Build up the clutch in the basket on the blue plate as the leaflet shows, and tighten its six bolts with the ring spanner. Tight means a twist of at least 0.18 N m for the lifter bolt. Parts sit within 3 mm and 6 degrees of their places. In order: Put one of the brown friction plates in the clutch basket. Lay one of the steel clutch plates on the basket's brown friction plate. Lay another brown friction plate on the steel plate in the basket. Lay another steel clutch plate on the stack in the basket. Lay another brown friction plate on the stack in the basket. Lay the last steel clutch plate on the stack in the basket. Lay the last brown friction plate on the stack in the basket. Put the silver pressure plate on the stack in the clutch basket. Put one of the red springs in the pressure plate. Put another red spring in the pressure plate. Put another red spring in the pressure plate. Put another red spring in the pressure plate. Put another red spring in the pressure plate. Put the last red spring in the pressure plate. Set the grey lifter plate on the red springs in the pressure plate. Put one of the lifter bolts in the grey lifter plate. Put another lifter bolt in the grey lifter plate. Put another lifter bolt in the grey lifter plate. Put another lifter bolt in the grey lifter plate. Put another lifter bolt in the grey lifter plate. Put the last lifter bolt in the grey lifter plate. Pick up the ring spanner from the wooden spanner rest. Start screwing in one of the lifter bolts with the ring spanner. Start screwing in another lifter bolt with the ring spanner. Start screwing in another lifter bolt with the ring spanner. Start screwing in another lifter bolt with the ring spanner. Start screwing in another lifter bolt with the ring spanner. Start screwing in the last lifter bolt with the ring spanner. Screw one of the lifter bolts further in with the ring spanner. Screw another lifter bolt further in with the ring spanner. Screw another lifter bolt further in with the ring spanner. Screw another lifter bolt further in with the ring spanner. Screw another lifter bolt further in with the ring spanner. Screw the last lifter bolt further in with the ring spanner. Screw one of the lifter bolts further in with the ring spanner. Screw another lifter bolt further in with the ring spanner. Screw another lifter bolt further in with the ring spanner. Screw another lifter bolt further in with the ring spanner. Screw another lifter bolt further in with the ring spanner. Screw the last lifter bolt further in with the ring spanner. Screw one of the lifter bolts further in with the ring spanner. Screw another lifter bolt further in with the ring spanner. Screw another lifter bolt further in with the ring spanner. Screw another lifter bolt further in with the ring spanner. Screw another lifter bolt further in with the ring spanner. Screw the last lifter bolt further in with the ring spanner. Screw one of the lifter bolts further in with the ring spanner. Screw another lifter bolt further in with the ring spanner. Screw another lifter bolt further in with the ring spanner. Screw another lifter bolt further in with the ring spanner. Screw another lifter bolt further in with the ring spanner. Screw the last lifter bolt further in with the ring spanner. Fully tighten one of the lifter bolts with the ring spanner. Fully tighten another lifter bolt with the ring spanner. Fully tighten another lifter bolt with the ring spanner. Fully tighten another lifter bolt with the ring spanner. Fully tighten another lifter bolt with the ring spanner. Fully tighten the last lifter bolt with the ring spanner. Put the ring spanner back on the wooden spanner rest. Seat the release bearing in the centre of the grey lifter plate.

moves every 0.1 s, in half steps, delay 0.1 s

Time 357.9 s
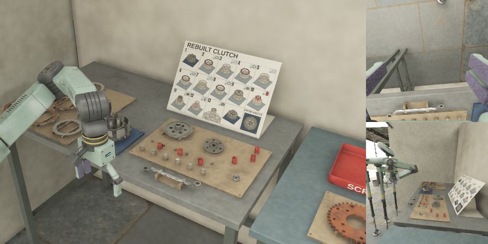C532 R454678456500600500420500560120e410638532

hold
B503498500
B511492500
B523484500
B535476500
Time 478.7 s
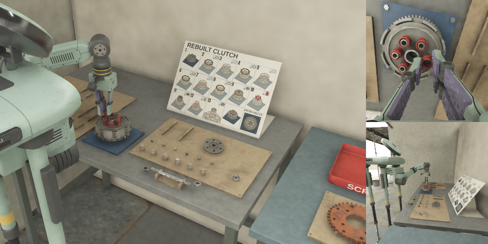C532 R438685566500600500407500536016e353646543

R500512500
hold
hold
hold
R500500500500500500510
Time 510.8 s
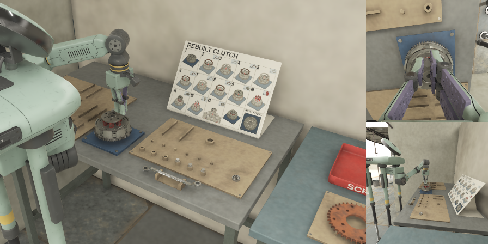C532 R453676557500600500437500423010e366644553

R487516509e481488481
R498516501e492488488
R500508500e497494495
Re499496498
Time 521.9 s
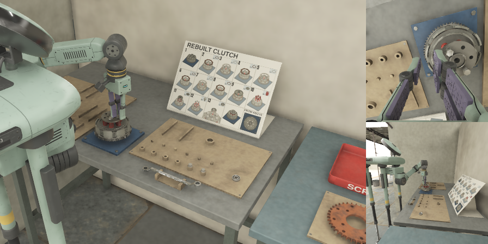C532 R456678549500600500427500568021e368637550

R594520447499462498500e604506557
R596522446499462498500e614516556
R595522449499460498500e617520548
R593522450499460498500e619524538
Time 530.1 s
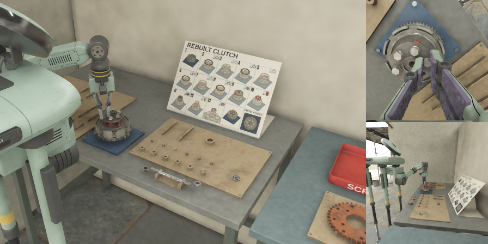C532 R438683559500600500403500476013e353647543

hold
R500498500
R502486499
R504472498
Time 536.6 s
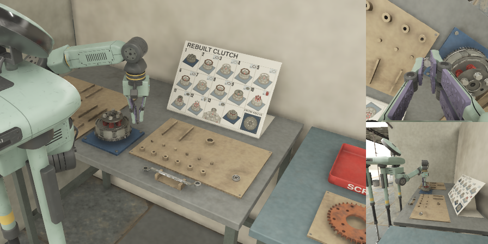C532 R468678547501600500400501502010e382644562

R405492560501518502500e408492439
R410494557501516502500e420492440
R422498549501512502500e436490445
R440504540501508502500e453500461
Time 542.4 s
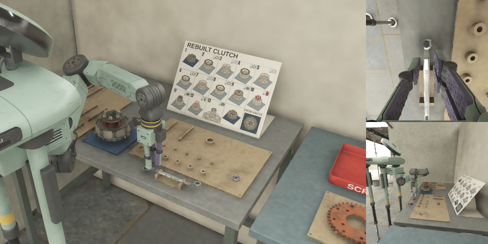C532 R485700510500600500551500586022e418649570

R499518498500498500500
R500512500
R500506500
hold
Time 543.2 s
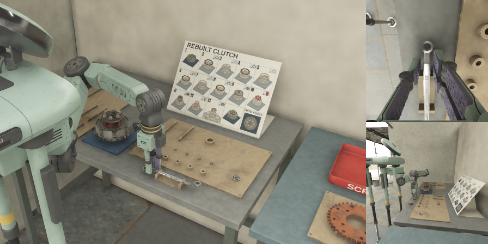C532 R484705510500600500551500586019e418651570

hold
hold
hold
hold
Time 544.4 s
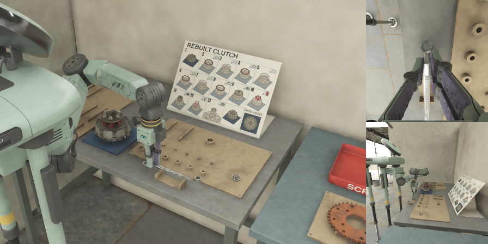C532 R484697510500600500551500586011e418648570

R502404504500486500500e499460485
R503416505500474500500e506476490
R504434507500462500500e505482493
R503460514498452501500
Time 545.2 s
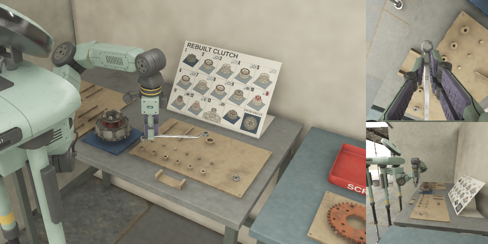C532 R483675517499600500480500598011e408634564

R467500562499384498500e425502489
R457498565500384500500e418504486
R451498566500386500500e417500478
R443498565503384501500e416502476
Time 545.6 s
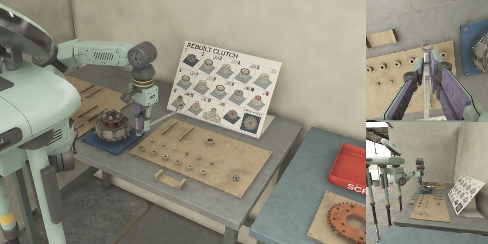C532 R476675529500600499420501560011e396634562

R440500562501384502500
R439500561500382500500e417498462
R439500556500382500500e422498457
R439500552503384501500e429494453
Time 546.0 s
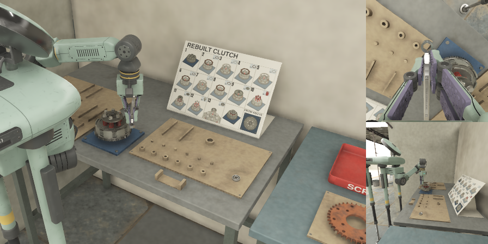C532 R464675542501600499402501481011e378634555

R442500545501386502500e441506465
R446498539501384502500e451516476
R453498531500384500500e462522483
R461500525501384502500e469514484
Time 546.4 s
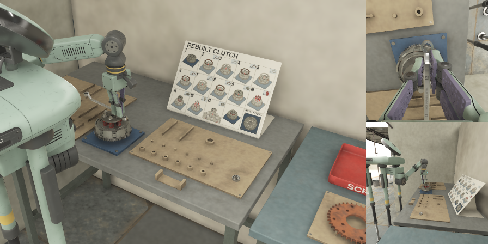C532 R452675551501600499447500415011e365636548

R467500519501384502500e475506482
R476500515501384502500e482498482
R484500508500384500500e489498488
R496500502501384502500e499496498
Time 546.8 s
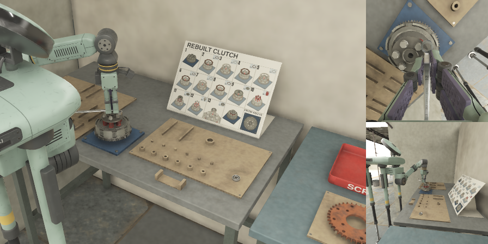C532 R446675554501600500527500404011e359638544

R504500495499384503500e508498507
R513498491498386501500e514500513
R520498490500384500500e515490508
R523500493500382500500e521488510
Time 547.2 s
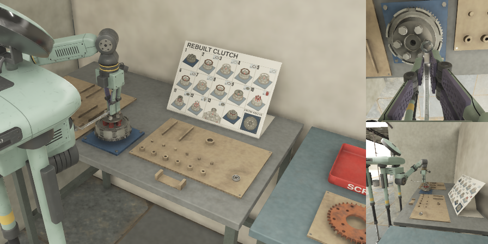C532 R447675553500600500589500454011e360637545

R525500496500382500500e524494517
R526502502500382500500e523498518
R524504508500384500500e522496516
R522506511500382500500e520496512
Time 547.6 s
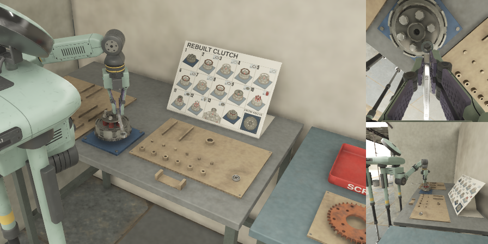C532 R453675553500600501594500535011e364635547

R519506515499388498500e514492506
R513508516499408498500e511502508
R508506512500434500500e506504508
R504504507500462500500
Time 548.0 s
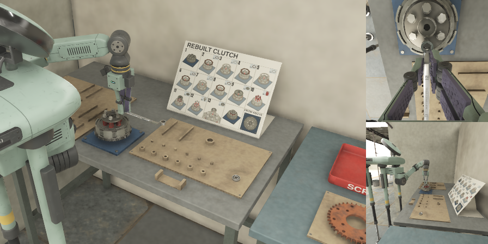C532 R456677556499600500547500588011e368634549

hold
hold
R500498500499500498500
R500500500497500499500
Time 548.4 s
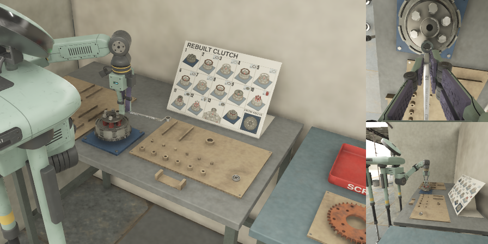C532 R456677557499600500537500593011e369634549

R502502504490500503500
R504506507483500506500
R505506509480500508500
R504506507480500508500
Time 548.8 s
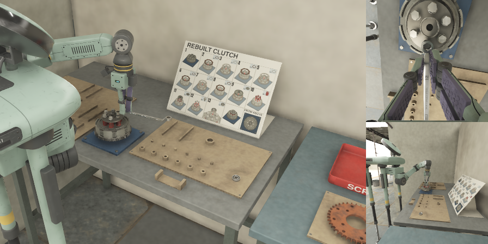C532 R457678558496600492536509593011e370635551

R502506504487500505500
R500506500
R497504495502500499500
R497502490507500496500
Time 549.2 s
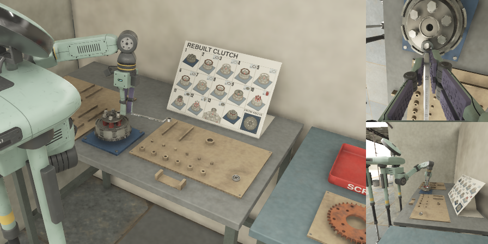C532 R457679558493599484536517592011e374636554

R497502490518500491500
R498502492528500488500
R499500494521498489500
hold
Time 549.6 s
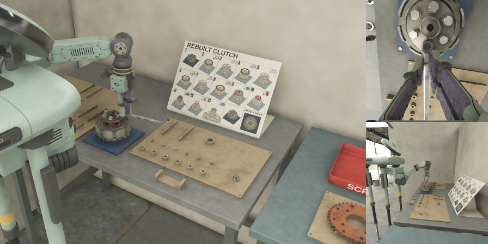C532 R456680557499600499537501593011e369635550

R501500497499500498500
hold
R501498497500504500500
R497500495499522498500e498520510
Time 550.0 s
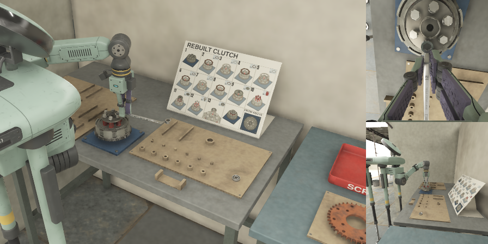C532 R456680556500600501537499593011e368634549

R493500490499548498500
R486502487497580499500
R481502485498604501500e495550521
R477502487498614501500e485524501
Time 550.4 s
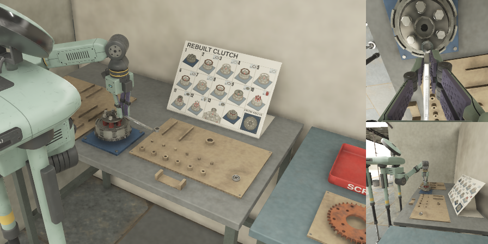C532 R455680554501600501572499570011e367641552

R476500492500614500500e481510489
R474500498501616502500e478502484
R475500504501616502500e479496481
R476498510501614502500e480498483
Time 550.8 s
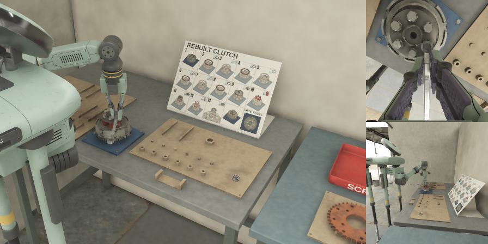C532 R450680552501600500600499494011e363645551

R478500514501614502500e484500486
R481500519501616502500e486494485
R485500523501618502500e488488486
R490498525502618499500e495492491
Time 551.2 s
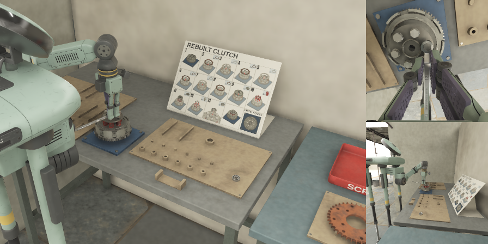C532 R445680555501600499563499423011e359645548

R496498527502618499500e499490494
R502498526502614499500e505496502
R507498526502618499500e510496506
R512500523502614499500e513494507
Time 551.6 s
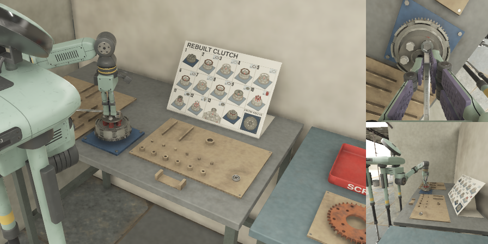C532 R444680560500600499484499401011e358644547

R517500520502616499500e516500514
R523500518501618497500e521504519
R525500514501620497500e521494514
R528500506501616497500e523496515
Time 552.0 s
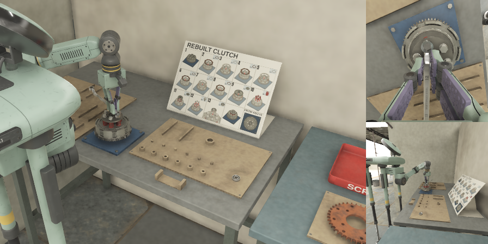C532 R447680565499600499411499454011e362644550

R528498501502616499500e523496515
R529500494499616498500e523498515
R527500491499618498500e522504516
R524500485499618498500e520500512
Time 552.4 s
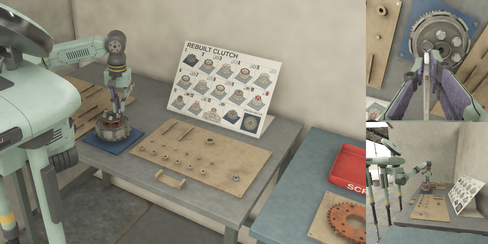C532 R452680565499600501403499525011e366644553

R522500482497614499500e520508517
R516500483498594501500e519518519
R509498486497566499500
R505490493499532498500
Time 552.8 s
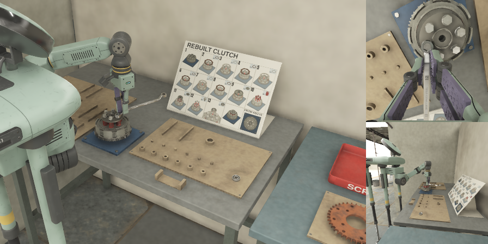C532 R456680562499600501445499584011e370646556

R502482499499502498500
R496484505500472500500
R489494513500448500500
R480500517500418500500e474462466
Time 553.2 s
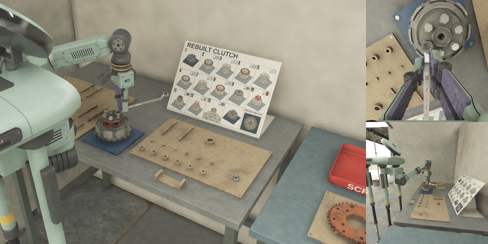C532 R455678562499600500442499581011e371646557

R472500519499396498500
R466498517499382498500e466462457
R466498513500382500500e467476463
R466500508500382500500e471488470
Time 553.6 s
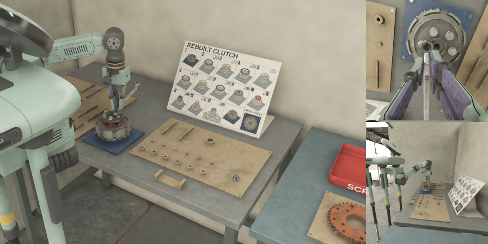C532 R449678566500600499402500520011e364639549

R465500502502382499500e473506478
R465498498500382500500e472510481
R467500492500382500500e476502476
R473500487500382500500e477502478
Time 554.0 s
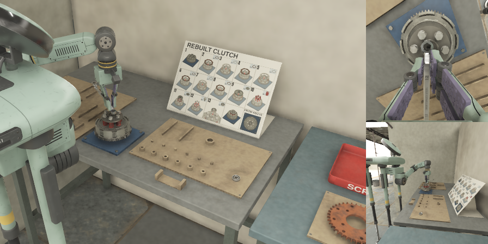C532 R442678566500600499420500440011e358638544

R476500483501382502500e479504481
R480498483498380501500e483496480
R486498482500382500500e486496482
R493498481500380500500e490502489
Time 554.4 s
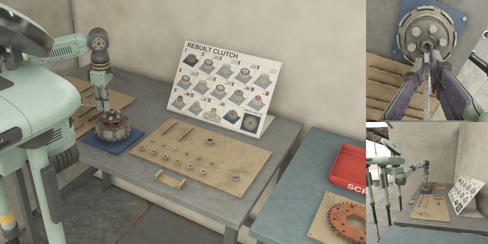C532 R438678563501600499492499400011e354638539

R497500481500380500500e496506497
R501500484498380501500e500496496
R506500486498380501500e505500504
R511500490498380501500e508502512
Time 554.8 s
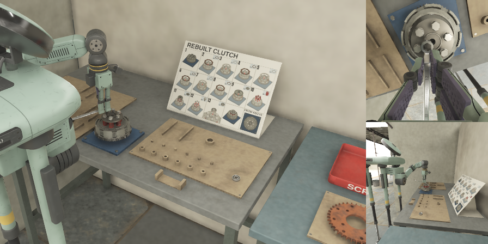C532 R437678559501600500570499429011e352639537

R513500495500382500500e511500512
R514500502500382500500e513496511
R516498505499378503500e516494514
R518498513496378506500e530496527
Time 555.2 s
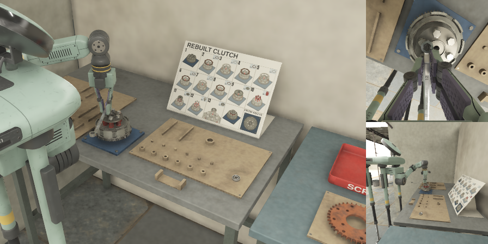C532 R440678559501600501600499506011e354638539

R519500519492380511500e538496534
R519500524490382512500e539498536
R517500525489382513500e533492526
R512502523487406509500e522494516
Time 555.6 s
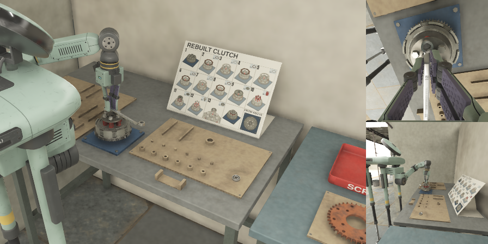C532 R444678563495600493562508578011e361637545

R507504521486428507500e513492507
R502504513490462503500
R499506503497486499500
R499504494504498498500
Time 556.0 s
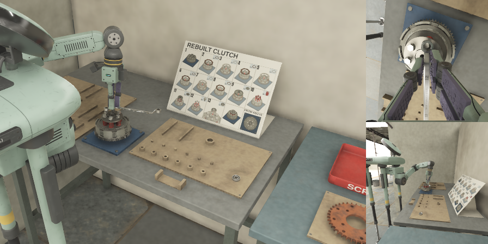C532 R445679566495598483522518596011e364636547

R498502492507500496500
R499502489520500494500e478512489
R499502489529500492500e469514480
R499500494521500493500
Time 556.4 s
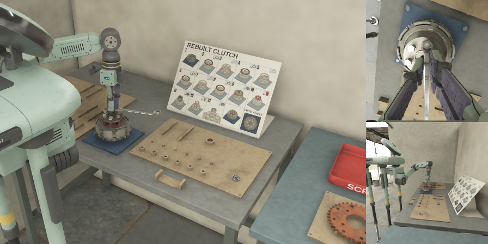C532 R445680565498600497522504597010e360637544

R500500496
R501500497499500498500
hold
hold
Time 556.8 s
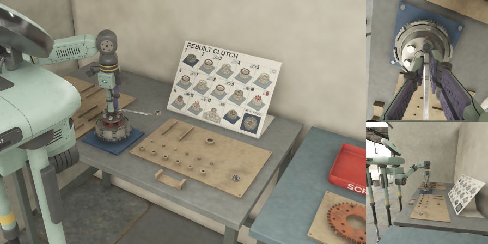C532 R445680564500600501522499597010e359637543

R497500495499522498500
R494500488499550498500
R487502484499580498500
R484502481500600500500e488532506
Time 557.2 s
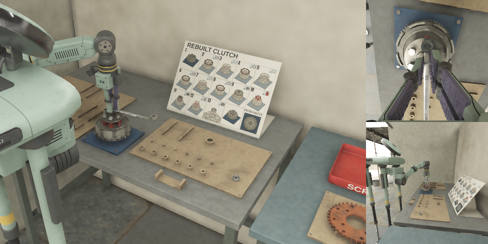C532 R444680563501600501544498590011e358640544

R478502484498612501500e484512490
R476500488499616503500e482500482
R474500493499618503500e481498481
R473498500501616502500e483502484
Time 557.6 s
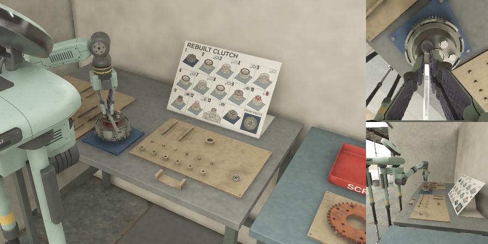C532 R440680560502600500595498530011e354645543

R474498507500616500500e486498482
R476500510501616502500e485492480
R479500515501616502500e490492485
R481500521503618501500e495494489
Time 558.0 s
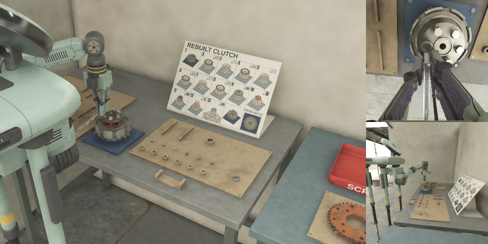C532 R435680561501600499587498451011e351645540

R487500523502616499500e500498496
R492500524502616499500e502490495
R498500526502616499500e505492502
R503498528502618499500e509496509
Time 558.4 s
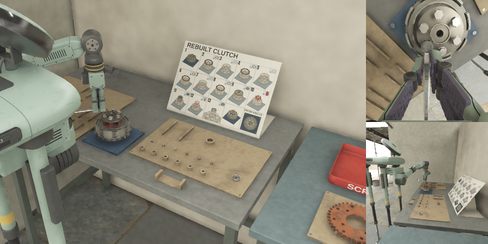C532 R432680565500600498522498402011e350645538

R508498525502616499500e514498513
R515500524502616499500e514498515
R519500519502616499500e514496515
R522500516501618497500e517496516
